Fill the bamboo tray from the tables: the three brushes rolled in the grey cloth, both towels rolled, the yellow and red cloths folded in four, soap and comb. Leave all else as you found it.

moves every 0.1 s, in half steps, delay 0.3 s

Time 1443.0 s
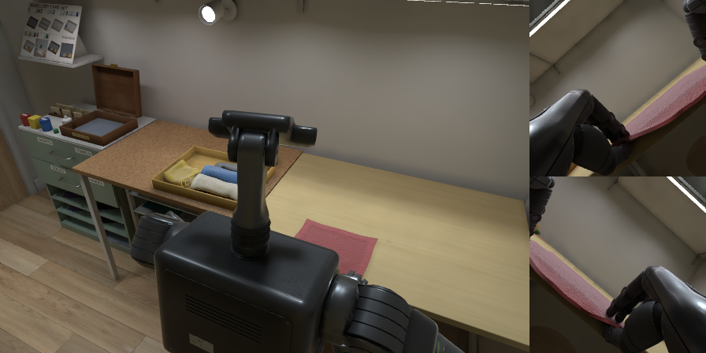C533 R559711435528558576510419558007t515526624i521548625m504548626r488547622l472549609e606684339 L520710455544558569460581457001t516469623i522454624m504453626r488453622l472451609e429681458

Rt500510499
Rt500507498i500498499m500497498
Rt500514496i499494498m500495497
Rt501520493i499490496m501493496
Rt501522493i499490496m501492497
hold
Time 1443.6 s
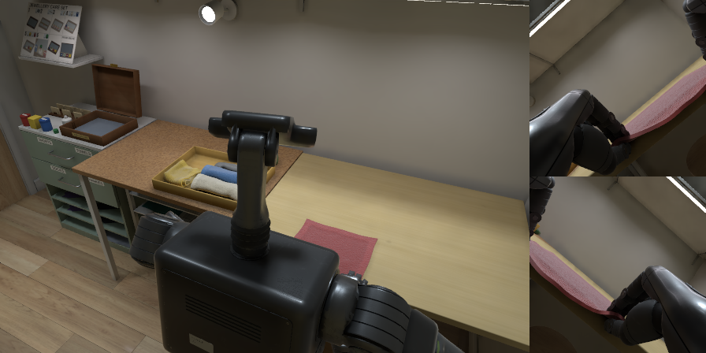C533 R559711435528558576510419558002t515532625i521548625m504549627r488547622l472549609e606684339 L520710455544558569460581457000t516468623i522453624m504453626r488453622l472451609e429681458

Rt501521493
Rm501493496
R501496502495498503500 L500498500495500503500e502492506
R501486502487496507500 L499490502487498505500e501486510
R501478504482492509500 L499482504479498507500
R501474504480492509500 L500476506477496508500m500505497
R504472507480494511500 L502472508479496507500
R505472511482498511500 L505472511479498507500
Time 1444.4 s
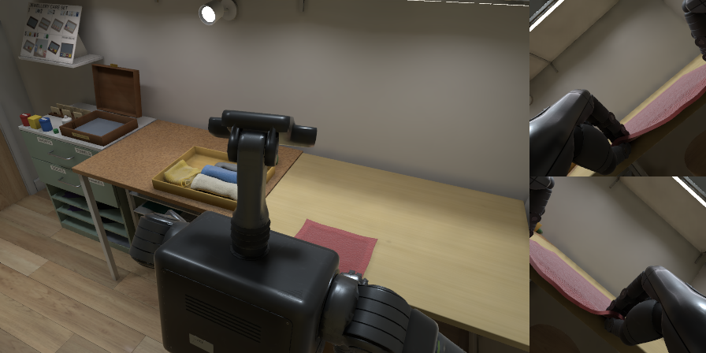C533 R559710435525563573511423563000t516534625i522548625m504548626r488547622l472549609e608681339 L520709455542563566458578453000t516468623i522454624m504453626r488453622l472451609e429678460

R506472515482500511500 L506472515481500507500
R506472517482500509500 L506472517481500507500
R508472516482500509500 L507472519481500505500
R508474516482500509500 L509474518479500506500e501468520
R509474518482500509500 L508474516481500505500
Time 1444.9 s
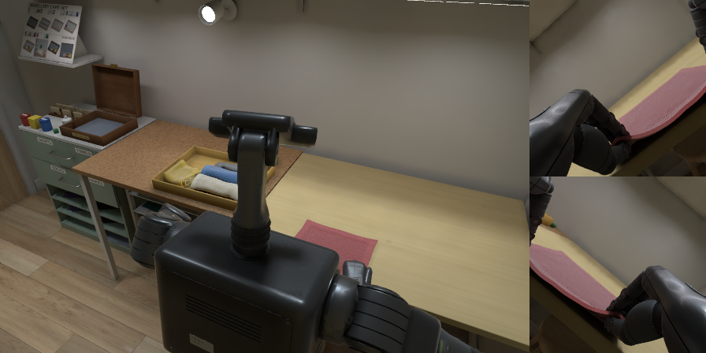C533 R560704437517575564515434574000t516534625i522548625m504547625r488547622l472549609e611676340 L520704457536575555455566440000t516468623i522454624m504455625r488453622l472451609e428675462

R506474517482500509500e516470531 L506474517481500507500
R509474520482500511500 L507474521481500507500
R510476524478500512500 L511474526477500508500
R514478529476500510500 L514476529475500508500
R514476531478500510500 L514476531475498508500
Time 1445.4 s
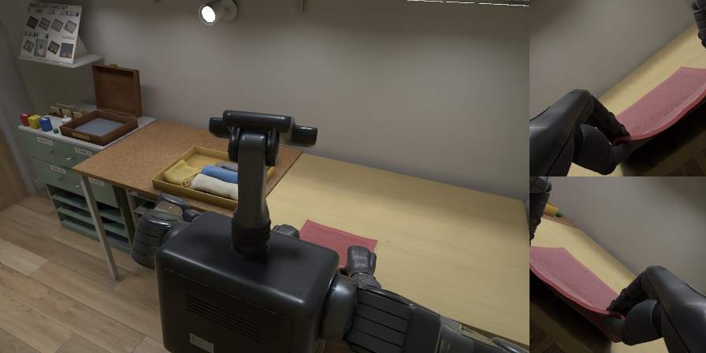C533 R562699441510585552519447583000t516534625i522548625m504547625r488547622l472549609e615670347 L523699461532585542452553430000t516468623i522454624m504455624r488453622l472451609e428668466

R516476531478502512500 L514478531477498508500
R514476531476502512500 L514478529477500508500
R514476531476502512500 L514478531477500508500
R514478529478500512500 L512476532475500508500e508462514
R516482531478500510500 L514482531475498508500
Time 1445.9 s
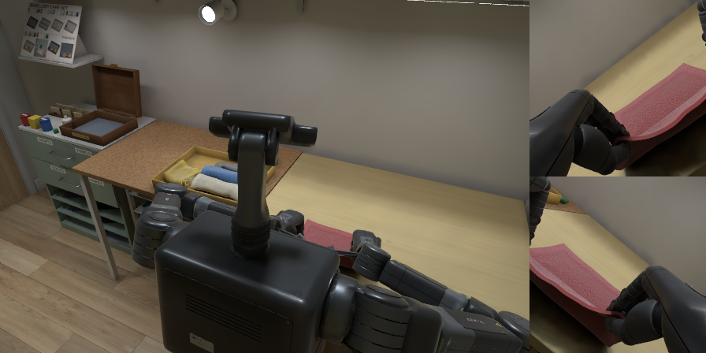C533 R565694448502594535524466591000t516534625i522548625m504547625r488547622l472549609e618663355 L526694467525594524449534421000t516468623i522454624m504455624r488453622l472451609e429659470

R517490533478500510500 L515488533475498508500
R518496537476502510500 L517496535475500508500
R518500537476502512500e494480539 L516498537477500508500
R516498537478502512500 L516500537477498508500
R517498535478502510500 L516500537477498508500
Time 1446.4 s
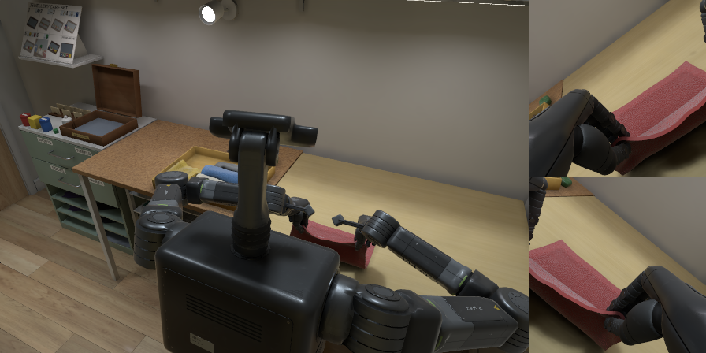C533 R569690455492598516527487595000t516534625i522548625m504546625r488547622l472549609e618657364 L530690475517598504448513416000t516468623i522454624m504455624r488453622l472451609e432652473

R517500535478502510500 L518498537477498508500
R518500537478500510500 L518498537477498508500
R515502535480500509500 L517502535478500510500
R514508529482502509500 L514508531482500509500
R513514528483502506500 L511514528483498506500
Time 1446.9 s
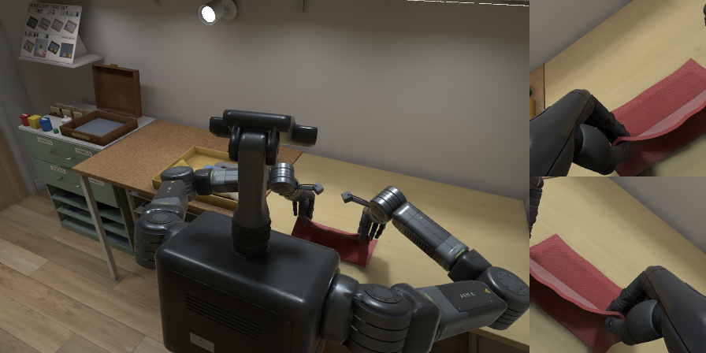C533 R574690464481598495529511595000t516534625i522548625m504546625r488547622l472549609e615652377 L534690484509598483448490415000t516468623i522454624m504456624r488453622l472451609e439649474

R513516526483502506500 L511518526485498506500
R511516526485502506500 L513518526485498506500
R511516526485502506500 L513518526486498508500
R513518528485500506500 L513516526484498508500
R513518528483500506500 L513516528483500506500
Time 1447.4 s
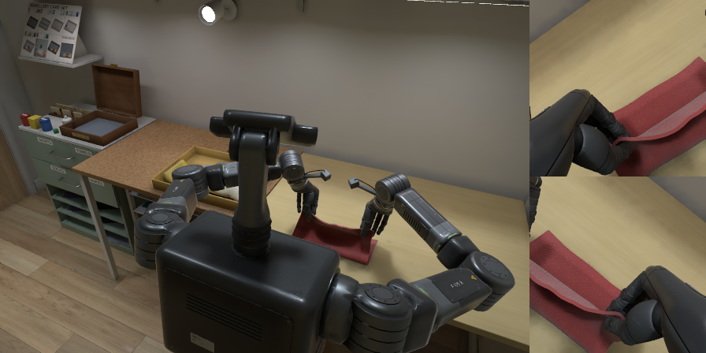C533 R577693471475595481528526592000t516534625i522548625m504546625r488547622l472549609e612652384 L538693491503595468450474417000t516468623i522454624m504456624r488453622l472451609e445649475

R512516524485502506500 L510516524487500505500
R508514516490502503500 L506516517491500504500
R504514509492500502500 L505514511493500504500t501486496
R504514507494500502500 L504512507494500502500
R504512509494500502500 L504514507494500502500
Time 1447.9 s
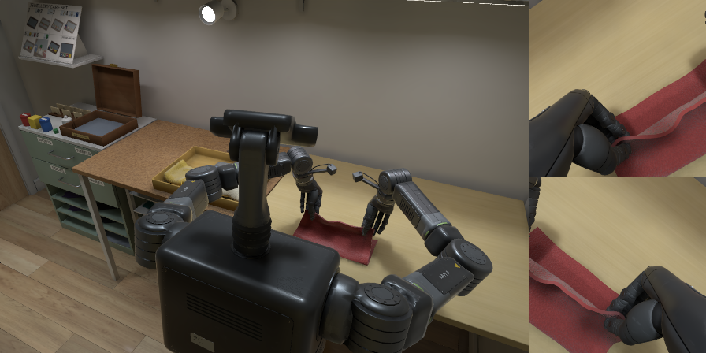C533 R581698478468589467527542587000t517534625i522548625m504546625r488547622l472549609e604652395 L541698497497589455453459422000t516469623i522454624m504456624r488453622l472451609e457649473

R505512511494500502500 L503514510495498503500
R505512511495500503500 L505514511495498503500
R504514509493500504500 L505512511495500503500
R504510507 L504510507494500502500
hold
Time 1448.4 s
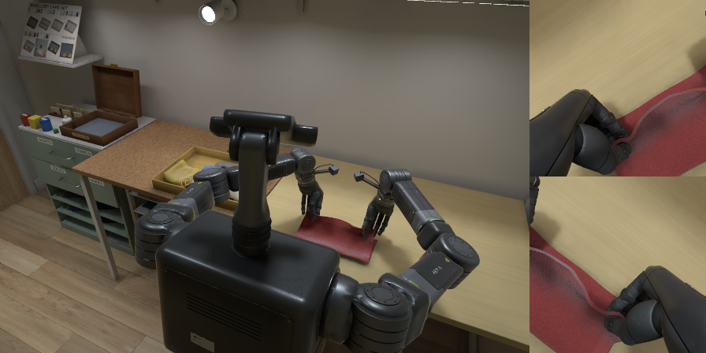C533 R582701480467587463526546585000t517534625i522548625m504546625r488547622l472549609e601652399 L542701500495586450454454424000t516469624i522454624m504456624r488453622l472451609e461650472

L498498501500500500500
hold
hold
L499498498
hold
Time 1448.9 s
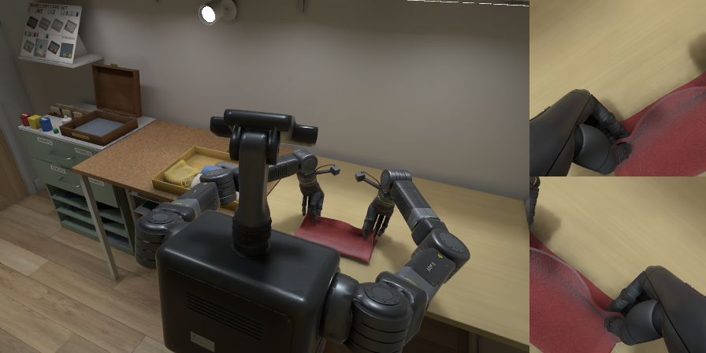C533 R583703482465585460525550583000t517534625i522548625m504546625r488547622l472549609e598652401 L543704501494585447455450426000t516469624i522454624m504456624r488453622l472451609e465650471

R497498497 L499498496
hold
hold
R499498496
hold
hold
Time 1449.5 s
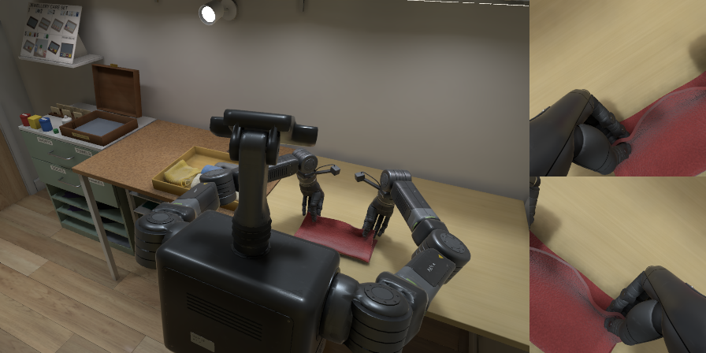C533 R583704481465585460525549583000t517534625i522548625m504546625r488547622l472549609e598652401 L543704501494585447455450425000t516469624i522454624m504456624r488453622l472451609e465650471

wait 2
R500502500 L499502498
R501506502 L500506500
R501510504 L501510502
R501510504 L501510504
R501508502 L501510502502500499500
R498506499504500499500 L499506498504500499500e500498500
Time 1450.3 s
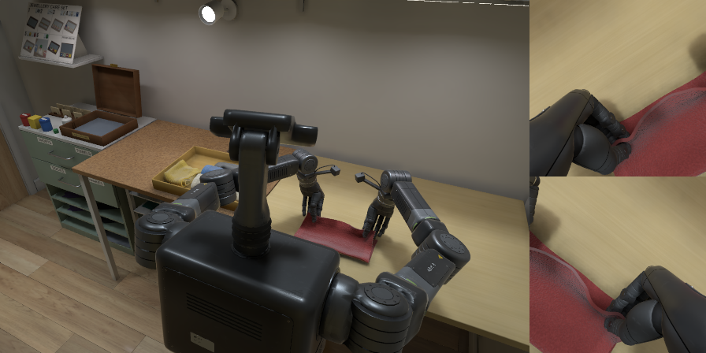C533 R583705482465585460525549583000t517534625i522548625m504546625r488547622l472549609e598652402 L544705501494585447455450426000t516469624i522454624m504456624r488453622l472451609e465651471

R499506498 L499506498504500499500e494498500
R499506496505500497500 L499504498503500497500
hold
L498500499502500499500
hold
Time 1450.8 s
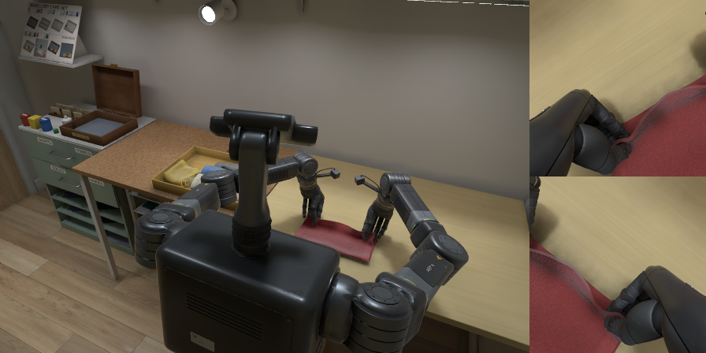C533 R583707482466586462526548584000t517534625i522548625m504546625r488547622l472549609e598654401 L544707502494586449455452425000t516469624i522454624m504456624r488453622l472451609e465651471

L498498499
hold
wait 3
R498498499512500497500 L499496496511500495500m500502499
R497496497521500493500t500511496i499499499m500505500r499508501l498507501e529506468 L497496497522500490500t500493498i499498500m500493501r499492501l498493501
R497496495529502491500t499493499i500517502m499520502r499520501l497517502 L497496495528500487500t499507500i501480503m500480502r498478502l498479502
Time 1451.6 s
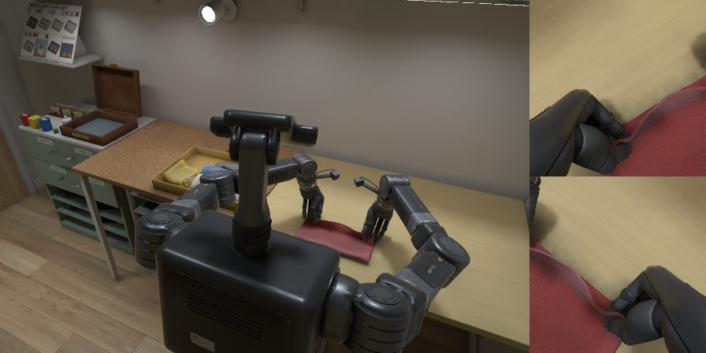C533 R583708482467586463526547585000t517534625i522548625m504546625r488547622l472549609e598654401 L544708502495586450455453424000t516468624i522454624m504456624r488453622l472451609e464651471

R495494495529502491500t499481499i500530501m500530501r499532501l500530500 L496494493527500485500t499516501i501470502m500471502r499468501l500471500
R495496495529500491500t499478500i500529499m500524500r500523500 L496496493525498485500t499519501i500470500r500477500
R497496497528500489500t499484500i499519498m500515499r501512499 L497496495526498487500t500513500i499481498m500484499r502489498
R497498497526500489500i499507499m500509499r501508498l502506499 L499498496524500488500t500505500m500491499r501491498l502494499
R498498499525500492500m500505500l501503499 L501496498524500490500
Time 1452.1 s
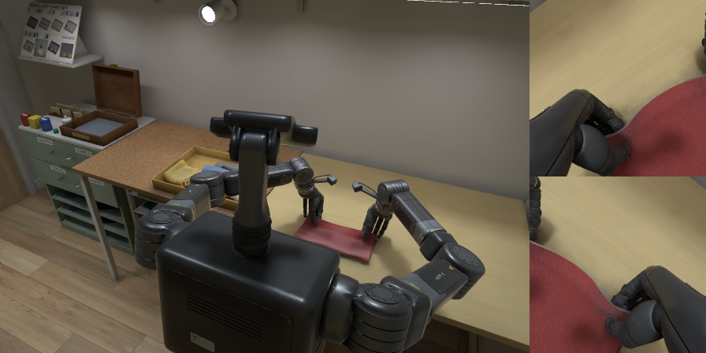C533 R583707482473594480529528591028t516525624i522567627m504568626r487570623l470571611e606657391 L544707502503594467451473417029t515477624i523433627m504434626r486430623l470428611e453653473

R498496501525500492500r500503499 L500496500524500490500m500497500r500497499
R498496501524500490500 L500496500524500490500r500501500
R498494501524500490500 L500496500522500490500e481506497
R498496501522500490500 L500496500522500490500
R500496500523500492500 L500496500524500490500
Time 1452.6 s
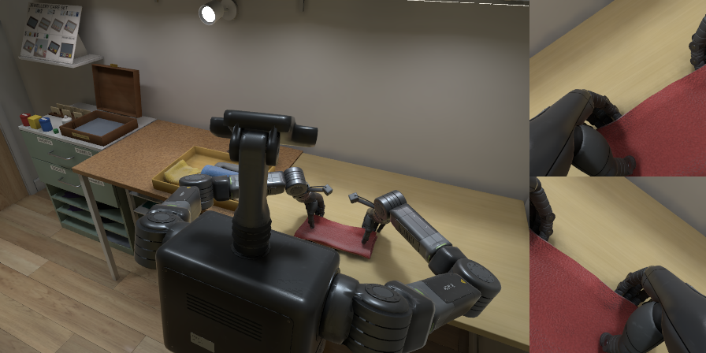C533 R583707483480598499531507595051t515514624i521580625m504580625r488581621l473582609e609659384 L544707502512598485450493414050t515486624i521421625m504421625r488418621l473419609e448655473

R500498500522500490500 L499500498524500490500
R498496501520500491500 L500496500520500491500
R499494502519500493500 L501494502517500494500
R501492502517500494500 L501492502515500494500
R501492502515500494500e501508489 L501494502515500494500
